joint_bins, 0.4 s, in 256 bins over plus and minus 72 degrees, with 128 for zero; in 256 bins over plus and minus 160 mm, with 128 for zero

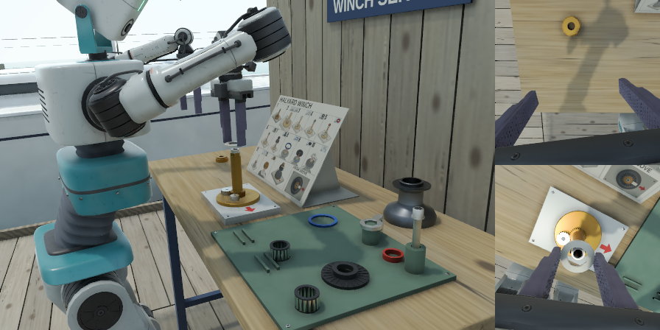R joints 116 28 -98 109 -67 87 -110, 383 -77 184, 0 0 -100, 16 -99 0, 53. L joints 109 64 -89 93 -80 108 -149, 450 379 219, 0 0 -100, 0 -100 0, 128. Torso joints 365. Base. Camera -129 -1034 429, 48 83 -28, 86 -51 -5

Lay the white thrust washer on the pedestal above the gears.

126 128 124 130 125 123 129 88 128 128 128 128 128 128 128 255 129 128 128 128
